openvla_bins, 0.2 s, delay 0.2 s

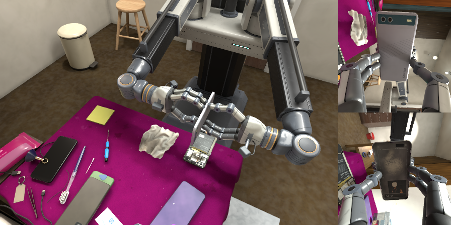R 87 -2 643, 89 34 -29, 1 -66 -75, 56, tips 0 -37 146, 12 36 147, -12 36 147. L 120 13 633, -89 -34 29, 1 -67 -74, 64, tips 0 41 145, 12 -39 147, -12 -40 147. Camera 629, 2 -67 -75

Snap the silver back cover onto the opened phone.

128 128 128 128 128 128 83 128 128 128 128 128 128 128 128 128 128 128 128 128 128 128 93 128 124 128 128 133 128 128 132 128
